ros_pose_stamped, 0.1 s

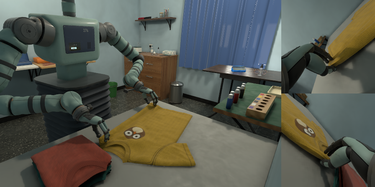R 426 -212 24, 42 0 -91, 91 0 42, 21, tips 13 24 104, 18 56 106, 3 59 106. L 426 178 25, 42 0 -91, -91 1 -42, 19, tips 13 -24 104, 19 -55 106, 3 -56 105. Base. Camera 827 -577 398, -50 79 -34, 84 54 0
right_pose: {position: {x: 0.4258, y: -0.2124, z: 0.0245}, orientation: {x: 0.691, y: 0.690, z: 0.153, w: 0.152}}
right_gripper: {position: 0.0207}
right_thumb: {thumb_x: 0.0131, thumb_y: 0.0244, thumb_z: 0.1045}
right_index: {index_x: 0.0177, index_y: 0.0564, index_z: 0.1059}
right_middle: {middle_x: 0.0033, middle_y: 0.0590, middle_z: 0.1057}
left_pose: {position: {x: 0.4258, y: 0.1784, z: 0.0246}, orientation: {x: -0.688, y: 0.693, z: -0.151, w: 0.154}}
left_gripper: {position: 0.0193}
left_thumb: {thumb_x: 0.0132, thumb_y: -0.0240, thumb_z: 0.1044}
left_index: {index_x: 0.0186, index_y: -0.0555, index_z: 0.1063}
left_middle: {middle_x: 0.0031, middle_y: -0.0563, middle_z: 0.1054}
base: {forward: 0.0000, left: 0.0000, turn_left: 0.000}

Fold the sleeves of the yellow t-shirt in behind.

right_pose: {position: {x: 0.4252, y: -0.2124, z: 0.0260}, orientation: {x: 0.691, y: 0.690, z: 0.153, w: 0.152}}
right_gripper: {position: 0.0534}
right_thumb: {thumb_x: 0.0131, thumb_y: 0.0064, thumb_z: 0.1045}
right_index: {index_x: 0.0175, index_y: 0.0733, index_z: 0.1046}
right_middle: {middle_x: 0.0034, middle_y: 0.0707, middle_z: 0.1050}
left_pose: {position: {x: 0.4252, y: 0.1784, z: 0.0252}, orientation: {x: -0.689, y: 0.693, z: -0.151, w: 0.153}}
left_gripper: {position: 0.0534}
left_thumb: {thumb_x: 0.0122, thumb_y: -0.0060, thumb_z: 0.1044}
left_index: {index_x: 0.0176, index_y: -0.0725, index_z: 0.1053}
left_middle: {middle_x: 0.0041, middle_y: -0.0713, middle_z: 0.1054}
